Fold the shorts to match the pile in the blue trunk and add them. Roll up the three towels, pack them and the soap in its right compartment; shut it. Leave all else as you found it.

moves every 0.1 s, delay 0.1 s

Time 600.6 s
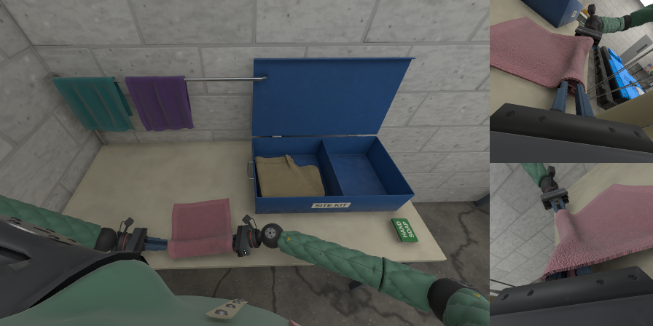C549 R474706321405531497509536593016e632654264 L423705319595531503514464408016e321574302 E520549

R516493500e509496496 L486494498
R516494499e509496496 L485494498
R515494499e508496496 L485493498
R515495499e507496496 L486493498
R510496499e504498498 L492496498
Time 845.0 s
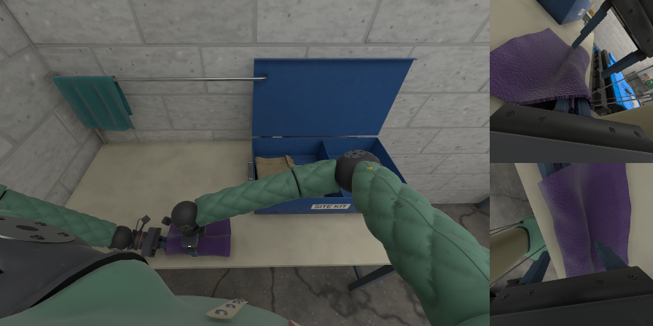C550 R454702320499600500498500600086e576609332 L438708321594533502518453414010e326580306 E520549

R501519499
R501519499
R501520499
R500518499
R500511499
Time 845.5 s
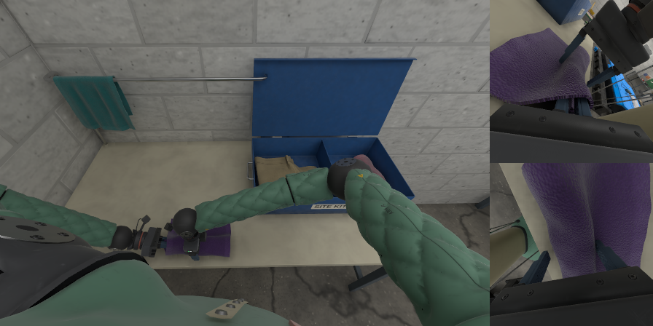C550 R454713320500600500498500600086e572614330 L437708321594533502518453414010e325580306 E520549

hold
hold
R501499498500500500497
hold
R500499499500500500497
R500499499500500500497
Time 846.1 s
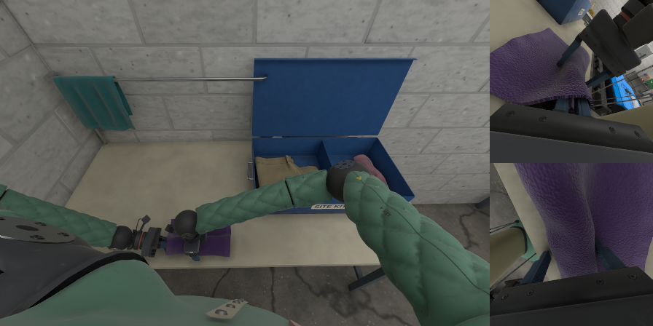C550 R454715320500600500498500600083e572616329 L438708321594533502518453414010e325580306 E520549

hold
R501499498500500500497
R501499499500500500497
R501499499500500500497
R500499499500500500497
R500499498500500500497
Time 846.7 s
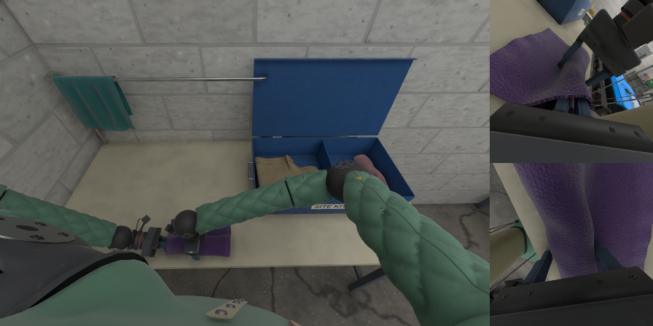C550 R454715320500600500498500600077e572616329 L437708321594533502518453414010e325580306 E520549

R501499498500500500497
R501499499500500500497
R501499499500500500497
R500499499500500500497
R500499499500500500497
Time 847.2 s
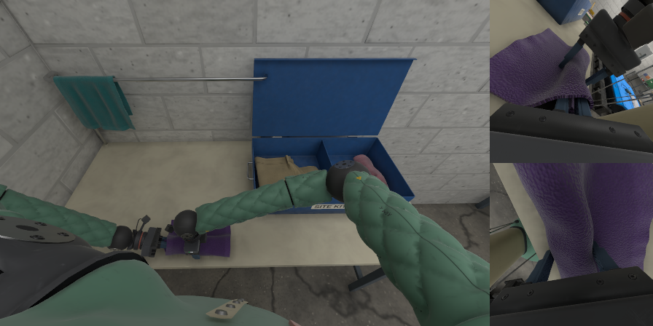C550 R454715320500600500498500600070e572616329 L437708321594533502518453414010e325580306 E520549

R500499499500500500497
R501499498500500500497
R501499498500500500497
R501499499500500500497
R500499499500500500497
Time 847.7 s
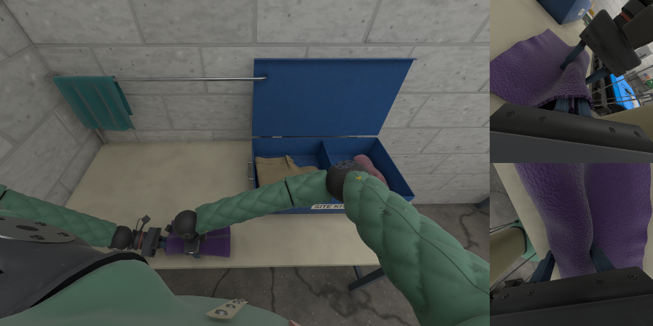C550 R454715320500600500498500600062e572616329 L437708321594533502518453414010e325580306 E520549

R500499499500500500497
R501499498500500501497
R501499498500500501497
R501499499500500500497
R500499499500500500497
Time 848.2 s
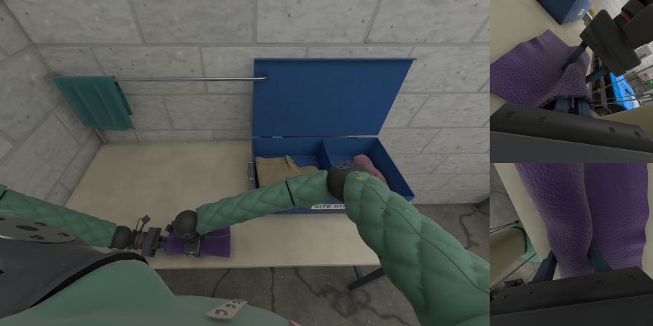C550 R454715320500600500498500600055e572616329 L438708321594533502518453414010e325580306 E520549

R500499499500500500497
R501499499500500500497
R501499499500500500497
R501499498500500500497
R500499498500500500497
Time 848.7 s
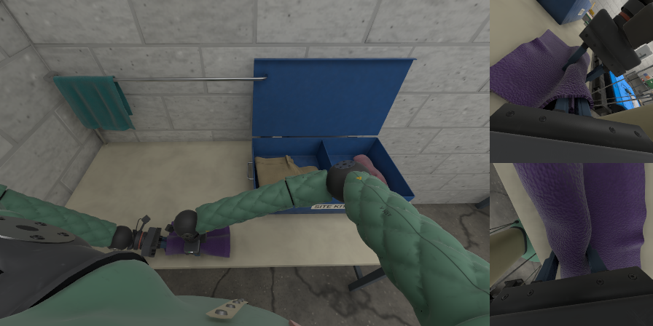C550 R454715320500600500498500600048e572616329 L437708321594533502518453414010e325580306 E520549

R500499499500500500497
R501499499500500500497
R501499499500500500497
R501499499500500500497
R500499499500500500497
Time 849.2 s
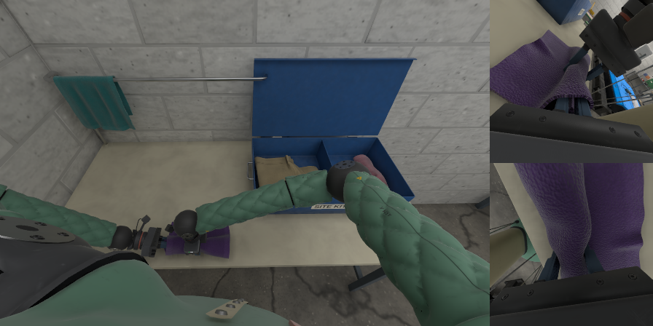C550 R454715320500600500498500600041e572616329 L438708321594533502518453414010e325580306 E520549

R501499498500500500497
R501499498500500500497
R501499499500500500497
R500499499500500500497
R500499499500500500497
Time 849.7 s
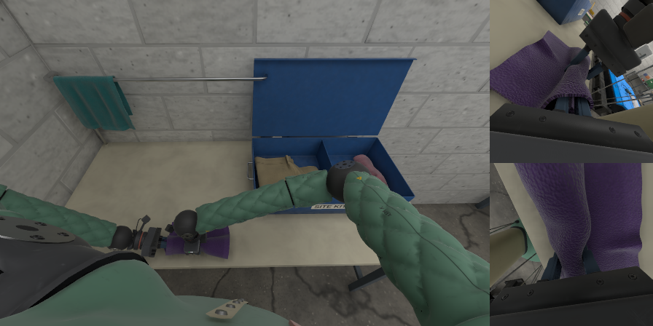C550 R454715320500600500498500600034e572616329 L438708321594533502518453414010e325580306 E520549

R500499499500500500497
R501499499501500500497
R501499498501500500497
R501499498500500500497
hold
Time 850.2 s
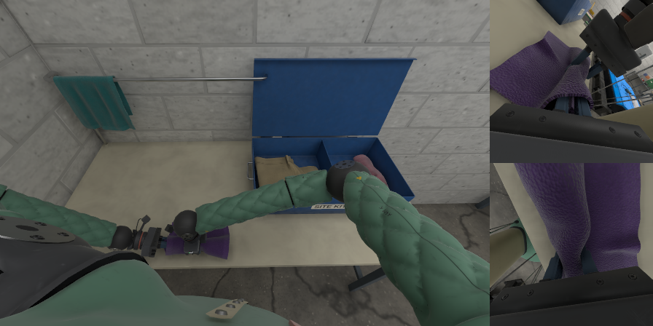C550 R454715320500600500498500600029e572616329 L438708321594533502518453414010e325580306 E520549

R501499499500500500497
R501499499500500500497
R501499499500500500497
hold
R500499499500500500497
R500499499500500500497
R501499499500500500497
R501499498500500500497
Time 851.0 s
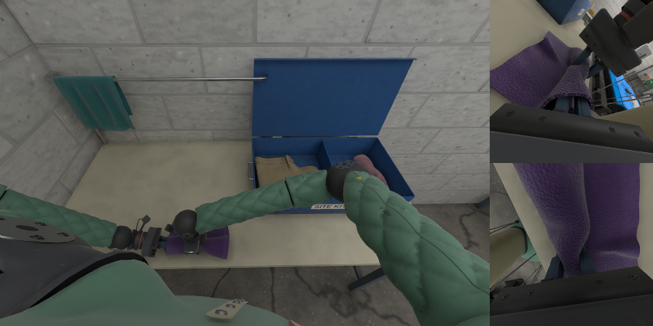C550 R454715320500600500498500600025e572616329 L438708321594533502518453414010e325580306 E520549

R501499498500500500497
R501500499500500500497
R501500499501500500497
R501499499501500500497 L500499499500500500510
R500499499500500500497 L500500500
R500499499500500500497 L500500501501500500512
R501499498500500500497 L499500502501500500500
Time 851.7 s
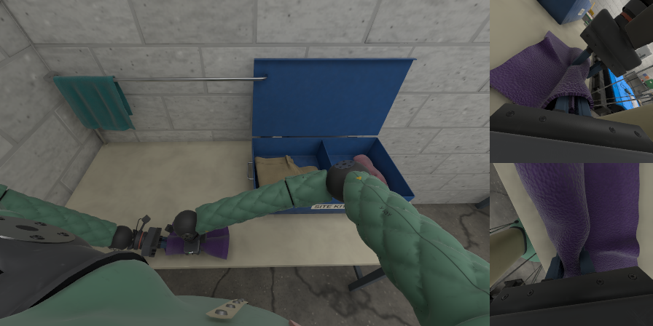C550 R454715320500600500498500600025e572616329 L437709321594533502518452414015e325581306 E520549

R501499498500500500497 L498500502
R501499499500500500497 L491498501
R500499499500500500497 L484495499
R500499499500500500497 L478494498
R501499498500500500497 L478494498
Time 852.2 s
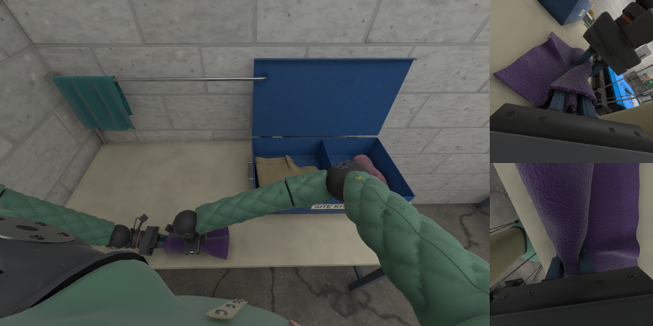C550 R454715320500600500498500600025e572616329 L434708322595533502518453414022e325579306 E520549

R501499499500500500497 L477494498
R501499499500500500497 L479494498
R500499499500500500497 L478494498
R501499499500500500497 L479494498
R501499499500500500497 L478494499
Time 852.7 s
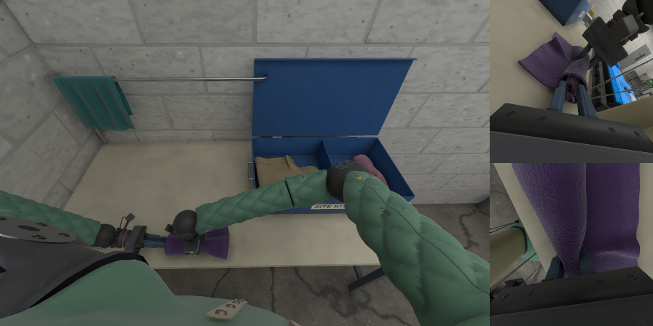C550 R454715320500600500498500600025e572616329 L422706322594533502518453414022e323572303 E520549

R501499499500500501497 L480494499
R500499499500500501497 L487496498
R500499499500500500497
R500499499500500500497
R501499499501500500497
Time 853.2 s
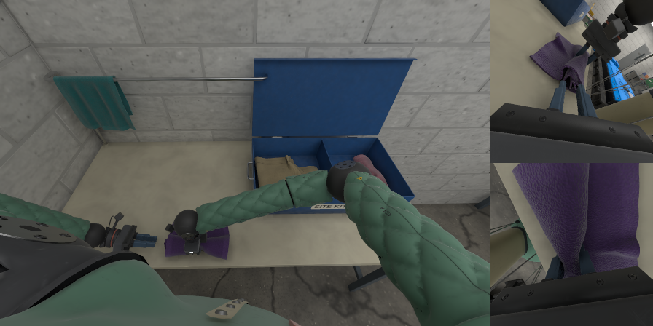C550 R454715320500600500498500600024e573616329 L414704322595533502518453414022e321568302 E520549

R501499498501500500497
R501499498500500500497
R500499499500500500497
R500499499500500500497
R501499499500500500497 L500498499
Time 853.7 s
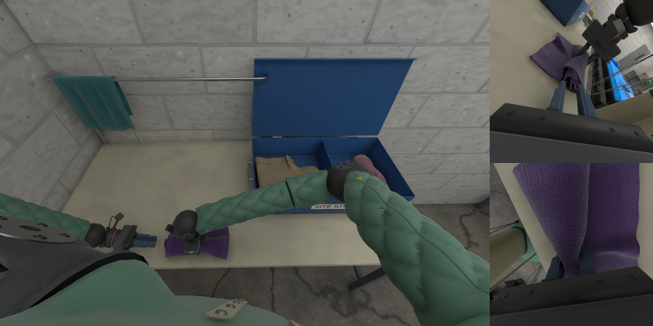C550 R454715320500600500498500600024e572616329 L414704322595533502518453414022e321568302 E520549

hold
R501499499500500500497
R500499498500500500497
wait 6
R501496500500500500496
R501481502
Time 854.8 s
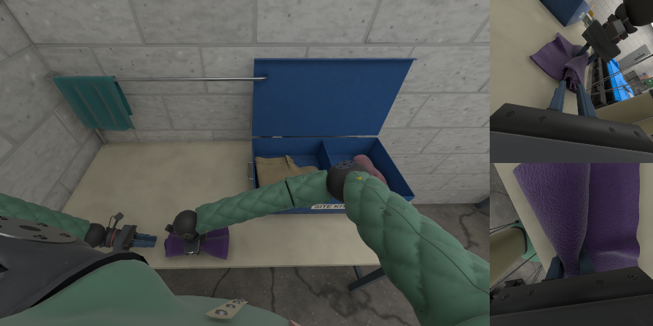C550 R454715320500600500498500600024e572616329 L414704322595533502518453414022e321568302 E520549

R502464505500500500506
R503455507500501500500
R504453507
R506454506500502500500
R508455506500503500500
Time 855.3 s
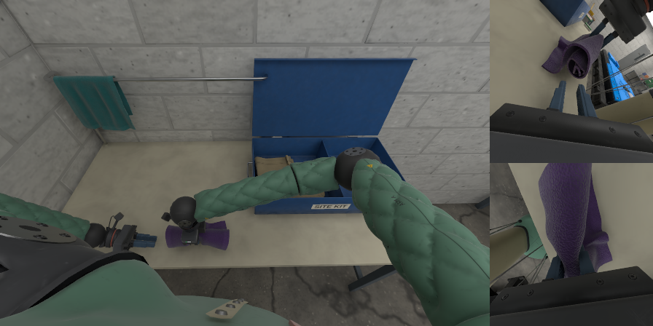C550 R455696323500600500499500600023e576607332 L414704322595533502518453414022e321568302 E520549

R510457506500504500500
R511457506500504500500
R512458505500504500500
R513459505500505499500
R513459505500506500500e511477505
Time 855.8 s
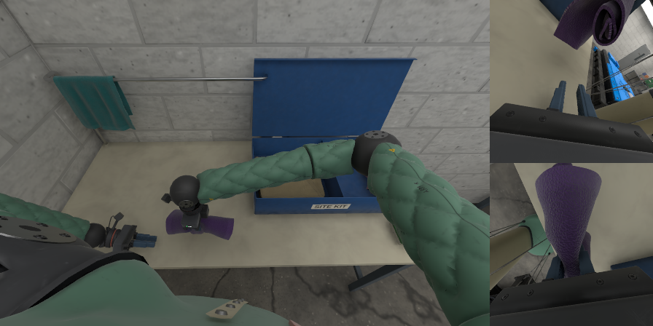C550 R460674327500600500506500600023e583596336 L414704322595533502518453414022e321568301 E520549

R514464505500505500500
R510477503500503500500
R504491500
R500498499
hold
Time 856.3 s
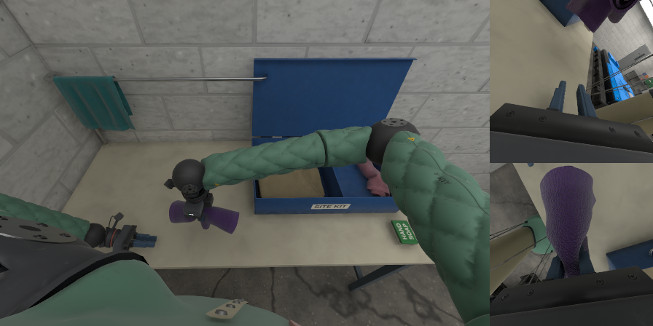C550 R465663329500600500512500599023e589587337 L414704322595533502518453414022e321568302 E520549

hold
hold
hold
hold
hold
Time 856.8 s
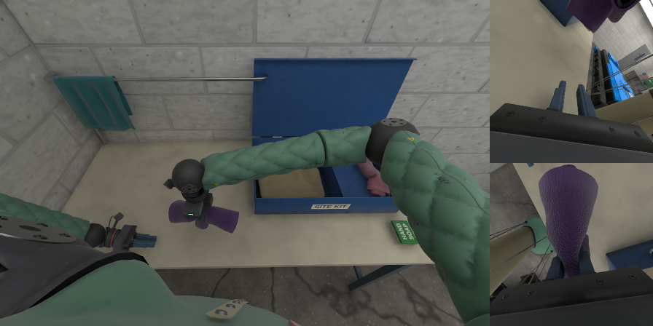C550 R465663329500600500512500599023e589587337 L414704322595533502518453414022e321568301 E520549

hold
hold
hold
hold
hold
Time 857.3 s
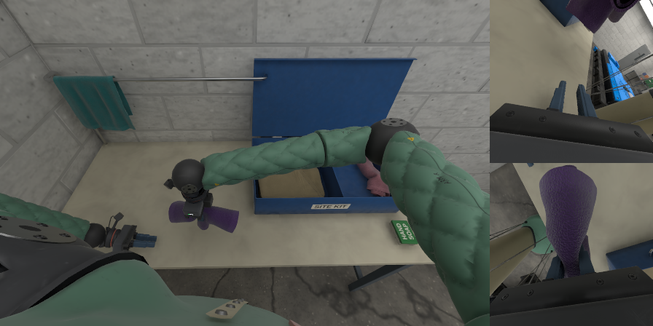C550 R464663329500600500512500599023e589587337 L414704322595533502518453414022e321568301 E520549

hold
hold
hold
hold
hold
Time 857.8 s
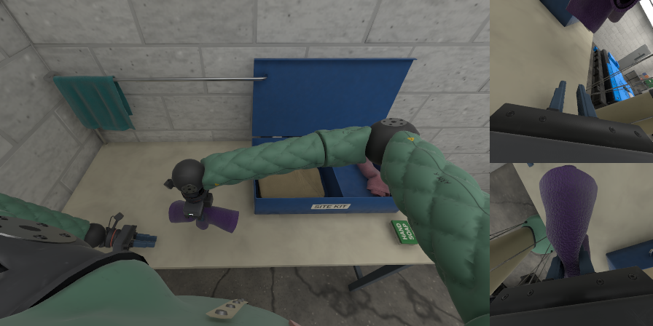C550 R464663329500600500512500599023e589587337 L414704322595533502518453414022e321568301 E520549

hold
hold
hold
hold
R510487503500503500500
